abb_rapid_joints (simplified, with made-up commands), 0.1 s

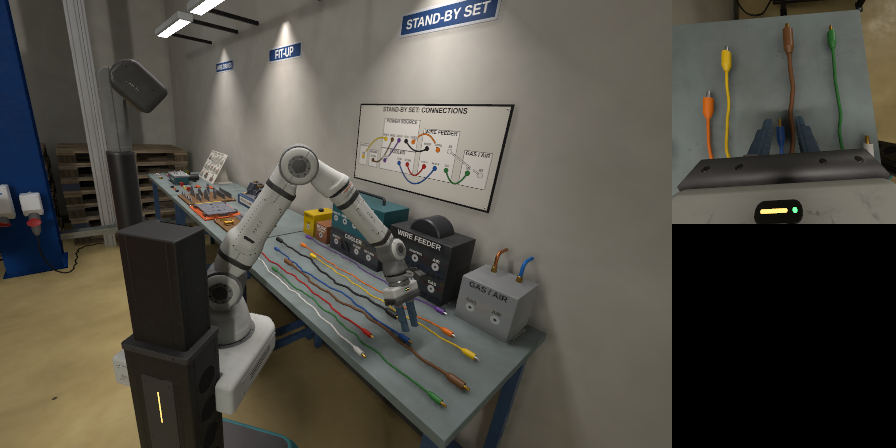R joints 69 24 112 -43 36 91, 168 -534 69, -29 -38 -88, -80 59 1, 32. Torso joints 439. Base. Camera -637 -457 616, 93 19 -31, 23 -97 7
MoveAbsJ [69.2,24.4,112.2,-43.3,35.7,91.3], v10, fine, tool0;
g_MoveTo 32.5;
Set_torso [439.5];
Set_base [0.0,0.0,0.0];

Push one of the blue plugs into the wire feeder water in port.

MoveAbsJ [68.2,25.5,112.1,-43.7,35.8,93.1], v50, fine, tool0;
g_MoveTo 22.2;
